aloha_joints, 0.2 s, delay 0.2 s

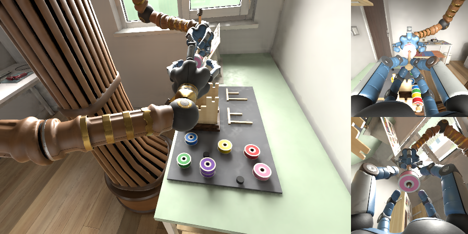R joints 101 48 -127 110 135 -59 -103, 434 -103 336, 6 100 2, 0 -2 100, 81, tips 0 -50 179, 50 0 178, 0 50 178, -50 0 178. L joints -86 -41 58 109 126 -61 40, 441 35 336, -5 -100 0, -71 4 71, 16, tips 0 16 179, 19 0 179, 0 -19 179, -18 -1 179. Torso joints 542. Base. Camera 470 -690 602, -17 73 -66, 99 13 -11
[-1.502, -0.708, 1.012, 1.900, 2.201, -1.060, 0.691, 0.08, 0.000, 0.016, 0.179, 0.019, 0.000, 0.179, 0.000, -0.019, 0.179, -0.018, -0.001, 0.179, 1.765, 0.831, -2.209, 1.923, 2.350, -1.021, -1.794, 0.41, 0.000, -0.050, 0.179, 0.050, 0.000, 0.178, 0.000, 0.050, 0.178, -0.050, 0.000, 0.178, 0.542, 0.000, 0.000, 0.000]

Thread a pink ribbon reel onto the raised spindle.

[-1.502, -0.708, 1.012, 1.900, 2.202, -1.060, 0.690, 0.00, 0.001, 0.002, 0.170, 0.007, -0.001, 0.173, -0.001, 0.005, 0.165, -0.002, -0.001, 0.171, 1.778, 0.840, -2.201, 1.916, 2.359, -1.047, -1.799, 0.43, 0.000, -0.051, 0.179, 0.051, 0.000, 0.178, 0.000, 0.052, 0.178, -0.052, 0.000, 0.178, 0.542, 0.000, 0.000, 0.000]
